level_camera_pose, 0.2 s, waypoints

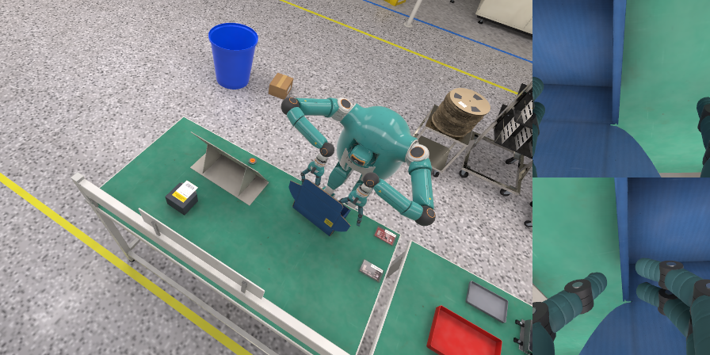R 356 1344 933, -25 93 -28, 75 1 -66, 24, tips 0 -21 145, 12 20 147, -12 20 146. L 547 1344 766, -24 93 -28, 75 0 -66, 126, tips 0 75 146, 12 -72 147, -12 -74 147. Base. Camera 1464, 8 81 58, 99 -10 0
R589836483475593472575501434024t500500500i500500500m500500500 L637836441476593472575500434126t500500500i500500500m500500500 B500500500

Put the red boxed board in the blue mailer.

R587835487475593472575501434024 L652834439476593472575500434126t500498500m500502500 B499500500
